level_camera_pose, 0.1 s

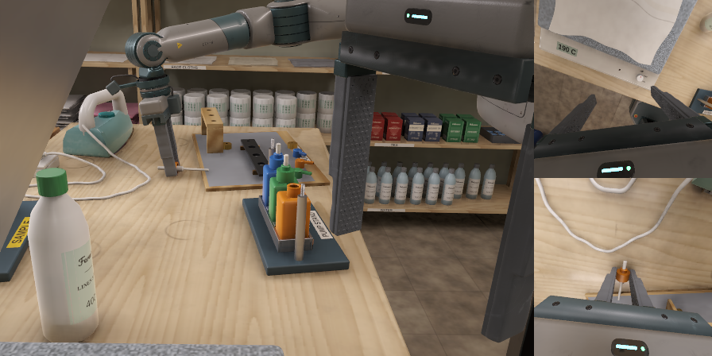R -199 401 1079, 17 99 0, 2 0 100, 29. L 101 169 297, 0 100 0, -51 0 86, 128. Base. Camera 1278, 1 36 93, 100 -3 0
R450600520517599500502500600029 L525542324500600500449500586128 B500500500

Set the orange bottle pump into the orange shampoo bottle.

R450597520517599500502500600023
